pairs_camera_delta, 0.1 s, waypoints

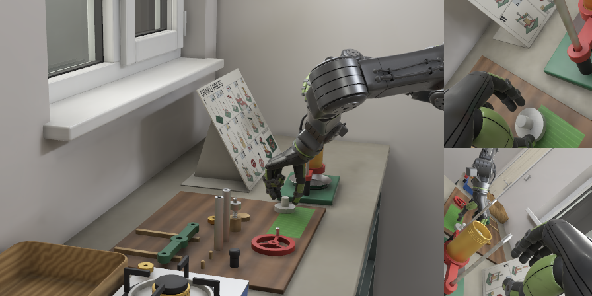R 268 -119 1990, -45 87 -18, -35 -37 -86, 30, tips 15 25 124, 21 69 126, 4 69 125, -12 70 122, -28 72 109. L 152 115 1715, -3 97 26, 73 20 -66, 41, tips 16 -18 124, 24 -74 125, 6 -75 125, -10 -41 66, -21 -39 60. Base. Camera 588, 2 -97 -25

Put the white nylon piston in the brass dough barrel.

R: position x=+0 y=+0 z=-1 rotation rx=-0.4 ry=+0.0 rz=+0.1 grip=+1 thumb thumb_x=+0 thumb_y=+0 thumb_z=+0 middle middle_x=+0 middle_y=+1 middle_z=+0 ring ring_x=+0 ring_y=+1 ring_z=+0 little little_x=+0 little_y=+0 little_z=+0 | L: position x=+0 y=+3 z=+1 rotation rx=-0.5 ry=+0.1 rz=-0.3 grip=-4 thumb thumb_x=-1 thumb_y=-3 thumb_z=+0 index index_x=+0 index_y=+2 index_z=+0 middle middle_x=+0 middle_y=+2 middle_z=+0 ring ring_x=+1 ring_y=+0 ring_z=+0 little little_x=+0 little_y=+0 little_z=+0 | base forward=-1 left=+0 turn_left=+0.0
